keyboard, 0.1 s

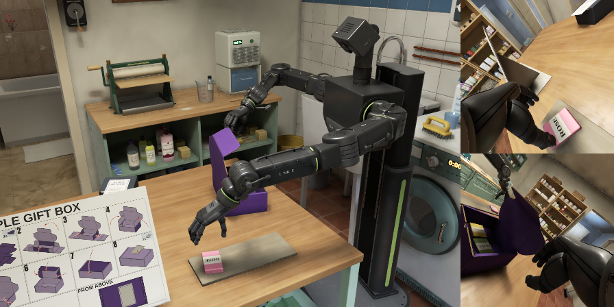R 4 593 1529, -28 91 -30, -62 -41 -67, 24, tips 13 21 104, 17 58 105, 3 58 106, -11 58 102, -23 59 92. L -73 659 925, 1 100 0, 99 -1 17, 65, tips 13 -1 105, 18 -78 105, 3 -78 105, -10 -78 102, -23 -79 90. Base. Camera 765, -1 41 91, 100 3 0

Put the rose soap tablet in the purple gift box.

R> x1
